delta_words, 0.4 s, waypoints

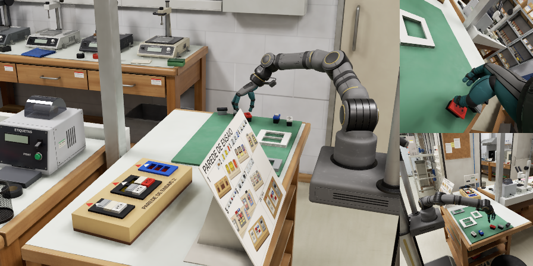R 176 724 2029, 0 100 0, -99 0 -14, 37, tips 13 14 104, 18 64 105, 3 64 105. Base. Camera 793, 0 38 93, 100 0 0

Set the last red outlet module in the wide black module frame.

R right 20 down 5 away 32 ccw 1 close 1t500500500i500501500m500500500 B500500500
